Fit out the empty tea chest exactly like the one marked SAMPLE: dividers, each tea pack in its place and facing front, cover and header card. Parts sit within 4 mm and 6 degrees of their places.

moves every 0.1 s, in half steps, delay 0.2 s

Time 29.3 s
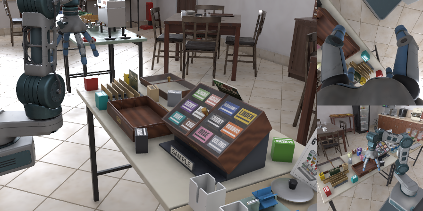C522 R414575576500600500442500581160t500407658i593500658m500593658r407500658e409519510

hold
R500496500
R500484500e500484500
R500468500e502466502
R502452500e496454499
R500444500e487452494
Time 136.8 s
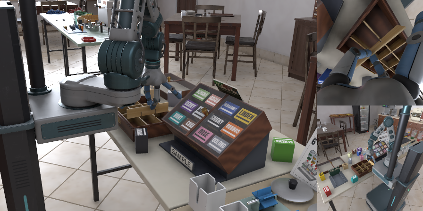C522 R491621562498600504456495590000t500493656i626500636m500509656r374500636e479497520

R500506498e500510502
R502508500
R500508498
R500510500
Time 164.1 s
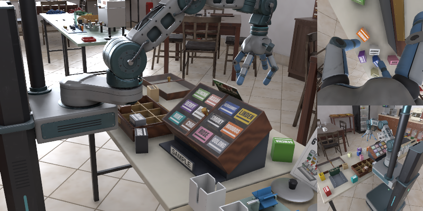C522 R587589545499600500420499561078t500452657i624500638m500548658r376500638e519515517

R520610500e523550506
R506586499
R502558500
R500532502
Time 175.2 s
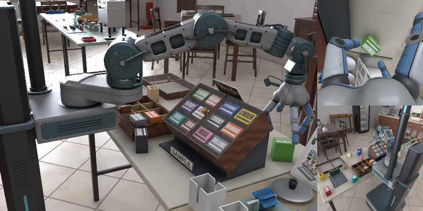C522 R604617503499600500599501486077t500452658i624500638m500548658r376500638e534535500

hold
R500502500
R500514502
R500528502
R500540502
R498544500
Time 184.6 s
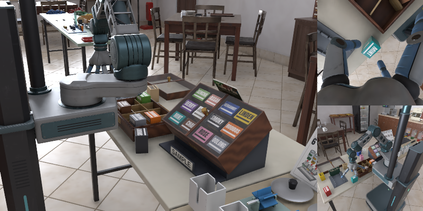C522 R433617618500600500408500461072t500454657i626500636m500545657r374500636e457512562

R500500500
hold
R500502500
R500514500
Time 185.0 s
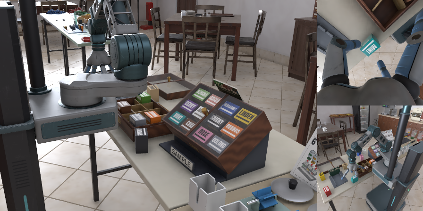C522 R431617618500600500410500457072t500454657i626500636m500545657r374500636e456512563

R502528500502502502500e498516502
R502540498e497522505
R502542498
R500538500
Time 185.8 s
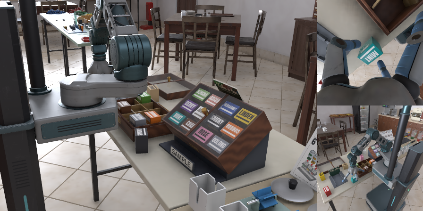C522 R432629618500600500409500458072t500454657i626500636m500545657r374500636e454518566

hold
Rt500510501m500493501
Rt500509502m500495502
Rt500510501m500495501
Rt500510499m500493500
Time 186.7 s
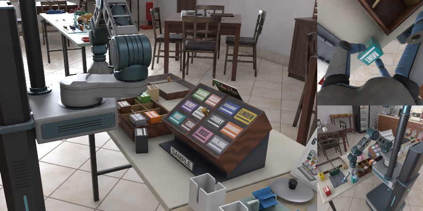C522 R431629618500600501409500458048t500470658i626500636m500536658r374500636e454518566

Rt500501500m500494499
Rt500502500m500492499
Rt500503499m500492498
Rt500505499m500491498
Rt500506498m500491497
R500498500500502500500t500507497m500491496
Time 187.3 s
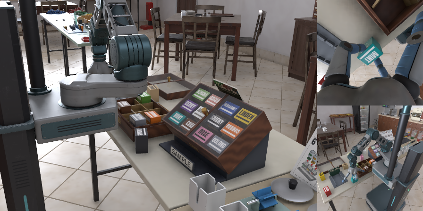C522 R431629618500600501409500458040t500470658i626500636m500529658r374500636e454518566

R499492494500514500500
R498480488500532500500
R494466479500552500500
R495456472500570500500
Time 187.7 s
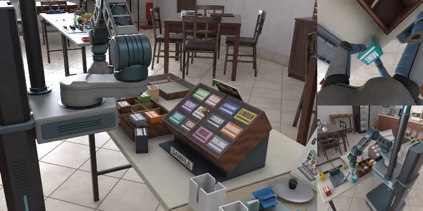C522 R431629618500600501409500459039t500471658i626500636m500529658r374500636e454518565

R495450471498582500500
R496450468498586500500
R498454470498586500500e506480458
R503458471498586500500e510474466
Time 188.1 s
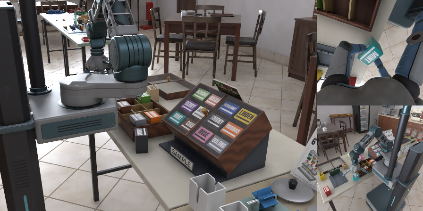C522 R430620612500600501400500510039t500471657i626500636m500530658r374500636e455512558

R507462474498586500500e511474472
R510468478498586500500e513476473
R516472477498586500500e516478475
R518476478498586500500
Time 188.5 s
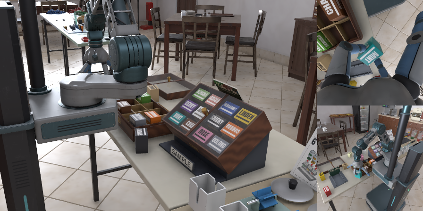C522 R431611606500600501421499562039t500471657i626500636m500530658r374500636e457506550

R523480481498588500500
R527484481500588500500e514484479
R532490484500586500500
R536494487498586500500
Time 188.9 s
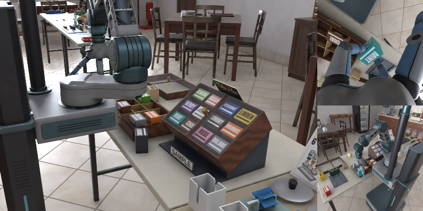C522 R435605601500600500483500599039t500471657i626500636m500530658r374500636e460503545

R541500488498586498500
R543504488500584498500
R545508492500580500500
R546510494500576500500
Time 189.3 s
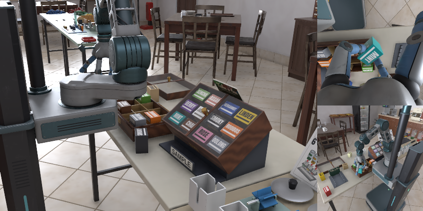C522 R443604598500600499547500588039t500471657i626500636m500530658r374500636e464500541

R536510495500558500500
R524508498500538500500
R512504500500518500500
R504502499500506498500
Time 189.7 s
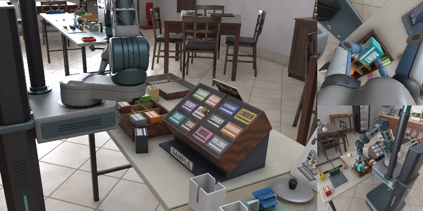C522 R451606597500600499584500555039t500471657i626500636m500530658r374500636e466501539

R500500500
hold
R500502500
R498518500
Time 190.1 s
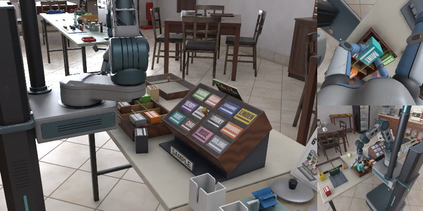C522 R453607597501600499590500544039t500471657i626500636m500530658r374500636e466501539

R498538500
R498556500500502500500
R498564500e491528526
R500562498
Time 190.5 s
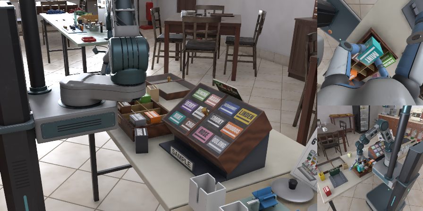C522 R453609597501600499590500544039t500471657i626500636m500530658r374500636e466502541

R500552498
R500538500
R500524500
R500510498
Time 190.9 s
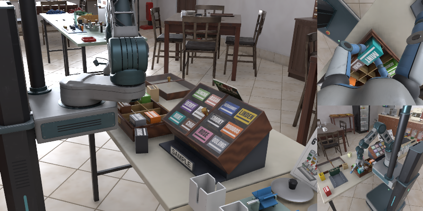C522 R453622597501600499590500543039t500471657i626500636m500530658r374500636e464508547

hold
R500500500
hold
Rt500492500m500506500
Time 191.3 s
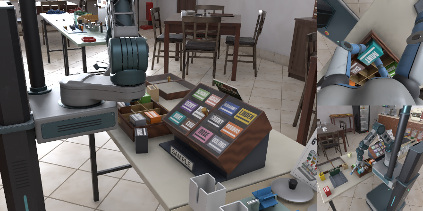C522 R453627597501600499590500543039t500471657i626500636m500529658r374500636e464509549

Rt500490499
hold
Rt500496500m500504500
Rt500501501m500501500
Rt500503501
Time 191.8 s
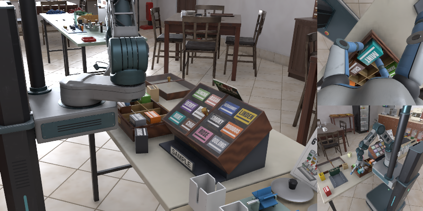C522 R453627597501600499590500543053t500463656i626500636m500534658r374500636e464509549

Rm500499500
Rt500502500
hold
hold
R502478500t500488500i498500502m500512500r502500502
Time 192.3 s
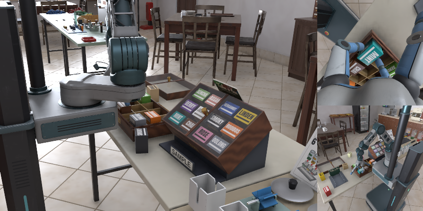C522 R453627597501600499590500543051t500465657i626500636m500535658r374500636e464509549

R508456499500498498500t500486500m500514500
R538444495500488500500t500489500
R570444491500478500500r501500501
R603466487500468500500
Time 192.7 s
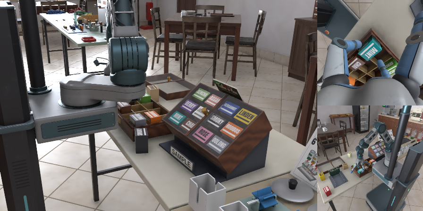C522 R454621597501600499589499545073t500454657i625500637m500545658r375500637e464507546

R621490486498464500500
R628502486498462500500
R630502486500460500500
R629502484500460500500e548516487
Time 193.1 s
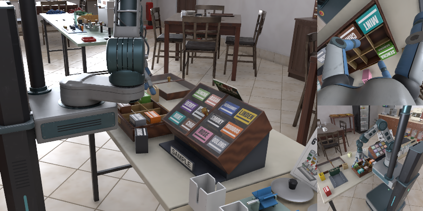C522 R474615595501600500578500562078t500452657i624500638m500549658r376500638e473503540

R629504484500460498500
R627504484500460498500
R628502486500460500500
R630502486500460500500
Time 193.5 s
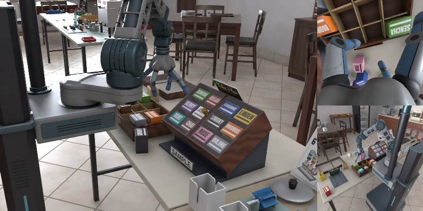C522 R505615592500600499553500585078t500452657i624500638m500549658r376500638e484506538

R629502484502460498500
R627504484502460498500
R628504486500462498500
R628502486500462498500
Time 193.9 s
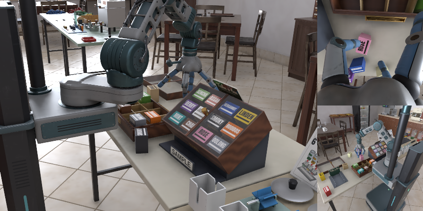C522 R533616589500600500525500597078t500452657i624500638m500549658r376500638e498511539

R628502486500460498500
R628502486502460498500e567556510
R628504486502460498500e567566510
R624504487500462498500
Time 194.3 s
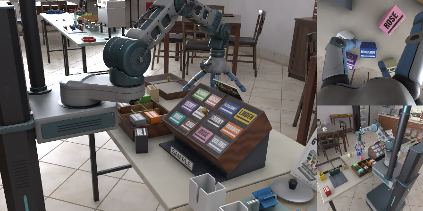C522 R557616587499600499499501600078t500452657i624500638m500549658r376500638e512519541

R612502489500466498500
R586502494500474498500
R558502497502482498500
R529500501502490498500
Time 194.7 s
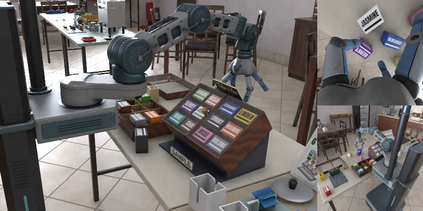C522 R586617584499600500469500595078t500452657i624500638m500549658r376500638e526534545

hold
hold
hold
R498516502500500498500
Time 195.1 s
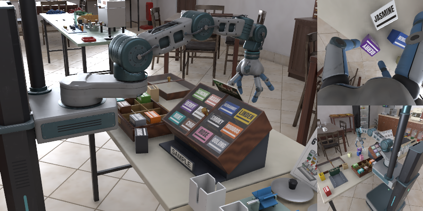C522 R592617584499600500463499593078t500452657i624500638m500549658r376500638e531540547

R498532502500502498500
R500542502500502498500
R500544502
R498538502
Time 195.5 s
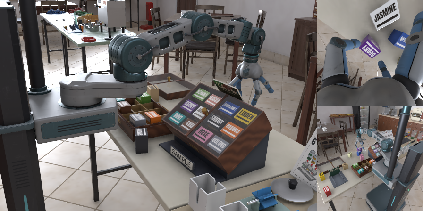C522 R591621584500600500464500593078t500452657i624500638m500549658r376500638e530541548

R498530500
R500516500
hold
hold
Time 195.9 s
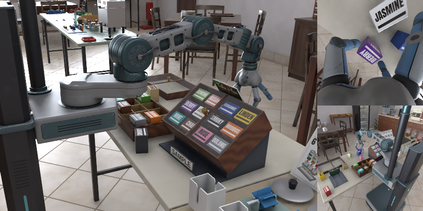C522 R591629584501600500464500593078t500452657i624500638m500549658r376500638e531544548

R500500500
Rt500509500i502500498m500491500r498500498
hold
Rm500492500
Rt500503500
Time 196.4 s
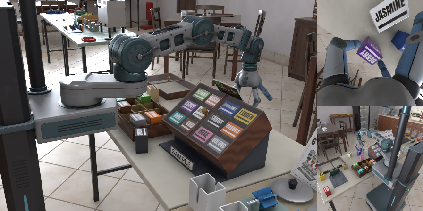C522 R591629584501600500464500593070t500456658i625500637m500545658r375500637e531545548

Rm500496499
Rt500503500m500495499
Rm500493499
Rt500504499m500492498
Rt500505499m500491498
Rm500491497
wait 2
R500478500
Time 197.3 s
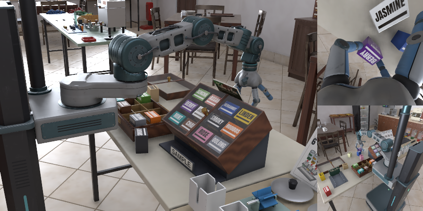C522 R591629584501600500464500593060t500461658i626500636m500539658r374500636e531545548

R500452500
R496420501
R486400503e484452491
R449414510e464434482
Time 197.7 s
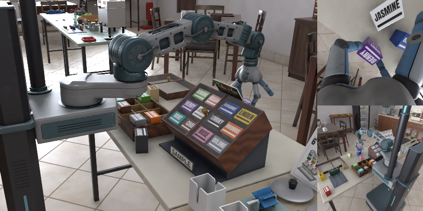C522 R591622584501600500464500593059t500460658i626500636m500539657r374500636e531542548

R409442515500498500500e445422476
R384470520e432424476
R376486521498498502500e429438479
R374496523498498502500
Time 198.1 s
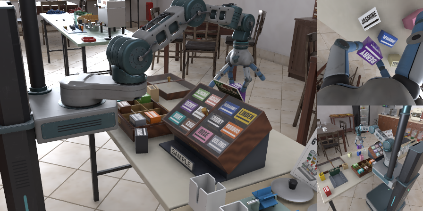C522 R578607586502600500463500593059t500460658i626500636m500539657r374500636e523528544

R372496524500496502500
R372496522
R372496522
R372496524498498502500
